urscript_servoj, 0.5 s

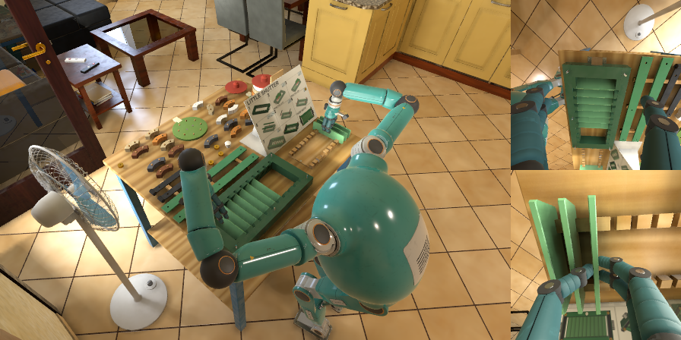R joints 143 129 -110 120 98 -91 -65, 353 -483 59, 1 0 -100, 10 99 1, 2, tips 0 -10 144, 12 9 146, -12 9 146. L joints 151 96 -90 104 -58 106 37, 437 315 244, -2 -10 -99, 99 -11 -1, 126, tips 0 75 145, 12 -74 147, -12 -74 147. Torso joints 336. Base. Camera -60 744 1122, 39 -55 -74, -82 -57 0
servoj([2.4946, 2.2574, -1.9144, 2.0949, 1.7073, -1.5856, -1.1418]) # right
rq_move(252) # right
set_thumb([0.000, -0.010, 0.144]) # right
set_index([0.012, 0.009, 0.146]) # right
set_middle([-0.012, 0.009, 0.146]) # right
servoj([2.6283, 1.6775, -1.5670, 1.8126, -1.0115, 1.8419, 0.6544]) # left
rq_move(0) # left
set_thumb([0.000, 0.075, 0.145]) # left
set_index([0.012, -0.074, 0.147]) # left
set_middle([-0.012, -0.074, 0.147]) # left
set_torso([0.336])
set_base([0.000, 0.000, 0.0000])

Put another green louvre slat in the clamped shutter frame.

servoj([2.5282, 2.2101, -1.7481, 2.1004, 1.8628, -1.7133, -1.0466]) # right
rq_move(255) # right
set_thumb([0.000, 0.015, 0.130]) # right
set_index([0.012, -0.011, 0.136]) # right
set_middle([-0.012, -0.012, 0.136]) # right
servoj([2.6271, 1.6777, -1.5677, 1.8136, -1.0118, 1.8404, 0.6543]) # left
